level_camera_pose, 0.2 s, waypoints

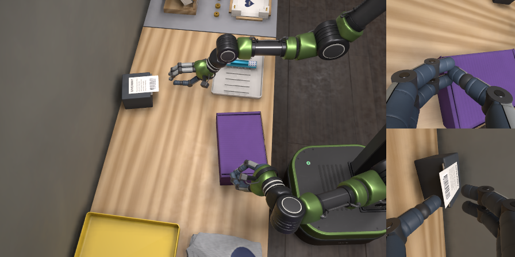R -100 1070 812, -94 32 -9, -32 -95 1, 25, tips 0 -21 145, 12 21 146, -12 21 146. L 104 1024 410, -56 71 44, 26 -35 90, 0, tips 0 5 145, 12 -4 146, -12 -3 146. Base. Camera 1186, -3 87 49, 100 3 0
R475768453406532491468405501025t500500500i500500500m500500500 L526756353444571544526465590000t500500500i500500500m500500500 B500500500

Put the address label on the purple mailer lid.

R471769457405531492469405497021t500502500i500498500m500498500 Lt500499499i500501499m500502499
